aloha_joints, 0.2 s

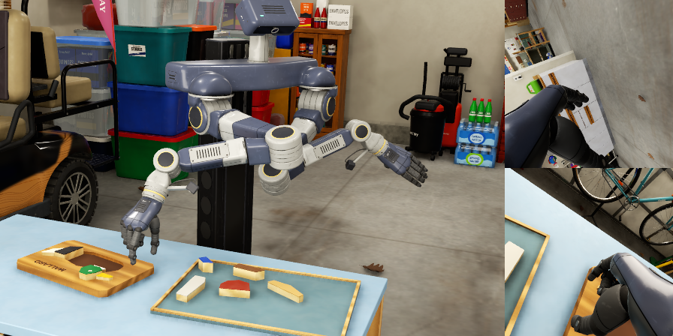R joints 0 82 108 121 -39 -60 -67, 248 -527 80, -1 0 -100, 34 -94 0, 41, tips 15 9 124, 15 85 126, 6 44 74, -10 40 66, -22 39 60. L joints -70 48 100 139 -48 -60 -92, 308 409 166, -18 84 -50, -96 -3 29, 96, tips 15 12 123, 21 -106 124, 4 -106 125, -13 -107 122, -28 -104 102. Torso joints 507. Base. Camera 1587 -1288 706, -75 61 -25, 63 78 3
[-1.225, 0.844, 1.750, 2.427, -0.835, -1.047, -1.601, 1.00, 0.015, 0.012, 0.123, 0.021, -0.106, 0.124, 0.004, -0.106, 0.125, -0.013, -0.107, 0.122, -0.028, -0.104, 0.102, 0.003, 1.428, 1.891, 2.117, -0.683, -1.045, -1.162, 0.42, 0.015, 0.009, 0.124, 0.015, 0.085, 0.126, 0.006, 0.044, 0.074, -0.010, 0.040, 0.066, -0.022, 0.039, 0.060, 0.507, 0.000, 0.000, 0.000]

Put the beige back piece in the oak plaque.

[-1.224, 0.845, 1.748, 2.428, -0.836, -1.050, -1.602, 1.00, 0.015, 0.012, 0.123, 0.021, -0.106, 0.124, 0.004, -0.106, 0.125, -0.013, -0.107, 0.122, -0.028, -0.104, 0.102, -0.236, 1.550, 1.948, 2.094, -0.850, -0.767, -0.881, 0.42, 0.015, 0.008, 0.124, 0.016, 0.084, 0.125, 0.006, 0.044, 0.074, -0.010, 0.040, 0.065, -0.021, 0.039, 0.059, 0.506, 0.000, 0.000, 0.000]
